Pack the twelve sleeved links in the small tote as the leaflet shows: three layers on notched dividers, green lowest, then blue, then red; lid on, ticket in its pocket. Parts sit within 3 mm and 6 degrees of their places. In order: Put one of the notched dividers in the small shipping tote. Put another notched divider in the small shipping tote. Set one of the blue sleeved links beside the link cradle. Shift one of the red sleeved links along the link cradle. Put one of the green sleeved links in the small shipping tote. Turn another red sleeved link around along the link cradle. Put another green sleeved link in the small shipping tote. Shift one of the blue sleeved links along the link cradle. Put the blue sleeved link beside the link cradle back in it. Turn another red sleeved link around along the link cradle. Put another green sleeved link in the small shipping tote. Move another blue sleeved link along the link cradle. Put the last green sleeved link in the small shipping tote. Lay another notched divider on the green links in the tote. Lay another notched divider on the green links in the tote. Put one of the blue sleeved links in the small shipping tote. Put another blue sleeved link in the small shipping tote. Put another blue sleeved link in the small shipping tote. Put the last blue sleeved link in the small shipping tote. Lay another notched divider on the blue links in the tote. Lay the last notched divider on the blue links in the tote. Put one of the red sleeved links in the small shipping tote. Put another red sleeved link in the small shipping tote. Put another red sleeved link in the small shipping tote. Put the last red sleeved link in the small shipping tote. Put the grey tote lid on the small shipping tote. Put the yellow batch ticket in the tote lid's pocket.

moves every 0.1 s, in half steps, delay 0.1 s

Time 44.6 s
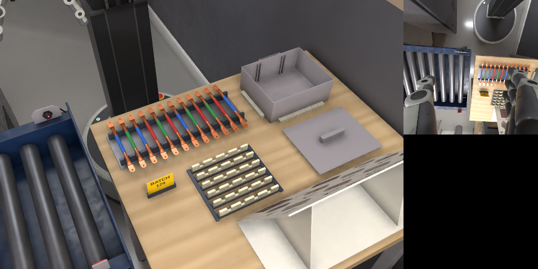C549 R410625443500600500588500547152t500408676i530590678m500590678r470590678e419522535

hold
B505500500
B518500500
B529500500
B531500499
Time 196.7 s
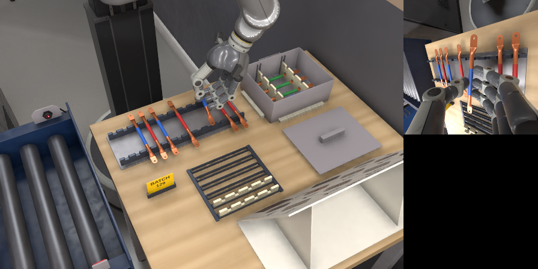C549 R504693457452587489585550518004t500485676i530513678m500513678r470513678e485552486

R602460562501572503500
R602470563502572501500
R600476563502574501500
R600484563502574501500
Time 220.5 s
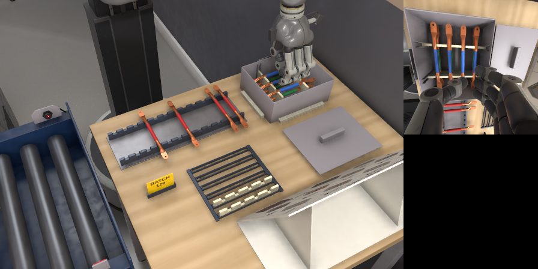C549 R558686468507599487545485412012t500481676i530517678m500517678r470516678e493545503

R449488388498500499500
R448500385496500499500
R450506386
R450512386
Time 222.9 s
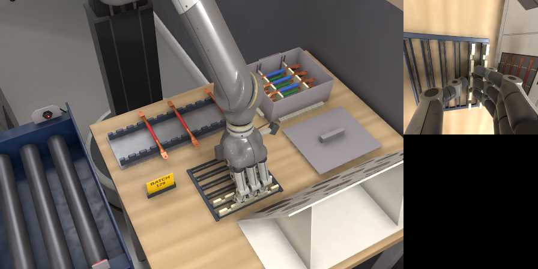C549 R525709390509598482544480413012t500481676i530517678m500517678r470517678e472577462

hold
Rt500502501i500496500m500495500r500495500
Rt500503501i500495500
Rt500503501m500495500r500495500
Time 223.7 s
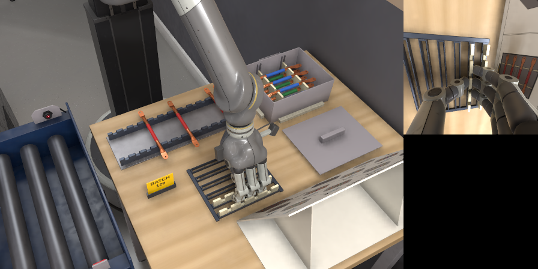C549 R525710390509598481544479413003t500485676i530511679m500511679r470512679e472578462

Rt500518492i500493496m500491496r500491496
Rt500519491i500491496m500491496r500490496
Rm500490496
hold
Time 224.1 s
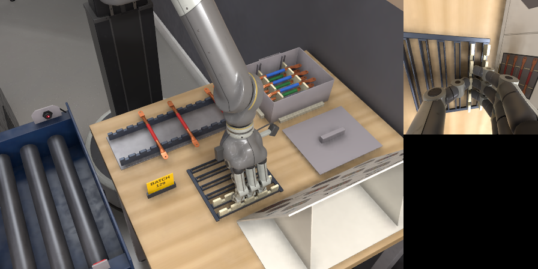C549 R525710390509598482544479413000t500487675i530511678m500511678r470511678e472578462

hold
R498492499
R500482500
R501468504500502500500
R505458512500506500500
R513450538500520500500
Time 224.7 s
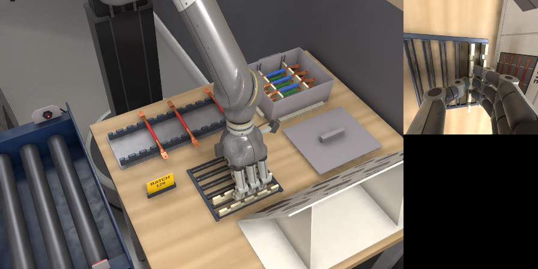C549 R525706391509598481543479412000t500487675i530511678m500511678r470511678e472575463

R523444568501534503500
R534442592501546503500
R540448607503556505500
R540454613503560505500e560446582
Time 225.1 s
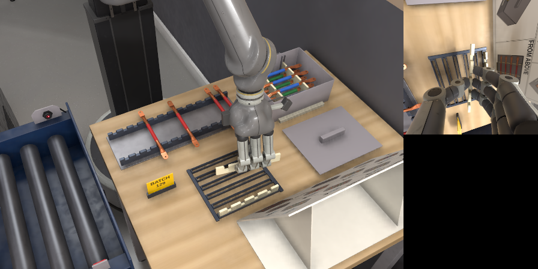C549 R529695404504598480521480404000t500487675i530511678m500511678r470511678e479561475

R541460616503562503500
R539464617505562504500
R540470620505562504500
R542474620505562504500
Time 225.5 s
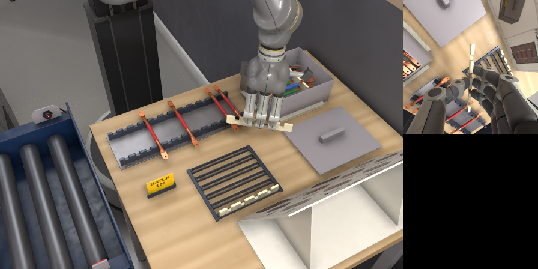C549 R537685429494598483476482405000t500487675i530511678m500511678r470511678e490551492

R542478620506564502500
R540484619506564502500
R540492620506564502500
R535504608506556502500
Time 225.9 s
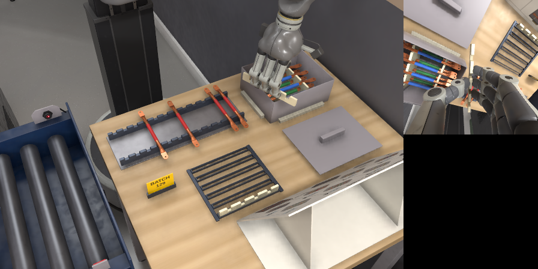C549 R546681456487599491435485426000t500487675i530511678m500511678r470511678e498546507

R529514587504546501500
R519522554503530499500
R508526528503514499500
R503516509
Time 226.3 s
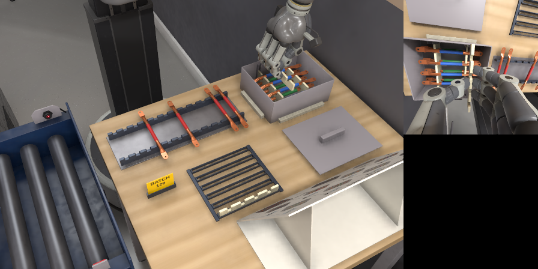C549 R553683475485599498413486453000t500487675i530511678m500511678r470511678e503547515

R501504503
hold
hold
R498510499503500499500
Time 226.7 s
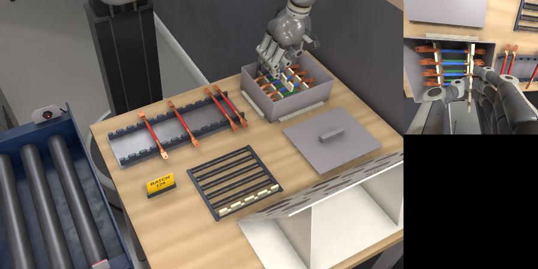C549 R553685476485599500412486454000t500487675i530511678m500511678r470511678e504548515

R497518501503500497500
R498518499
R501510496501500498500
R501506496499500497500
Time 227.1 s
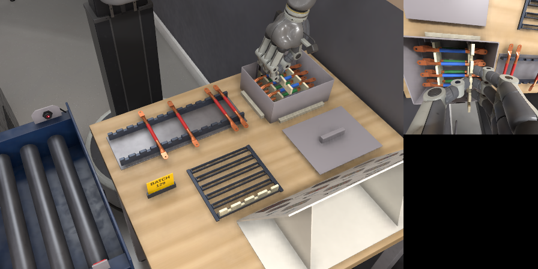C549 R553688476486599501412488454000t500487675i530511678m500511678r470511678e505549513

R501506496497500497500
R500506500495500496500
R499506502493500496500
R499506504493500496500
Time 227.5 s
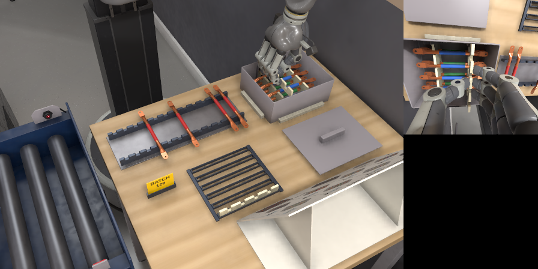C549 R553690476488599499412489454000t500487675i530511678m500511678r470511678e505549514

R499508504494500498500
R497512503
R497512501
hold
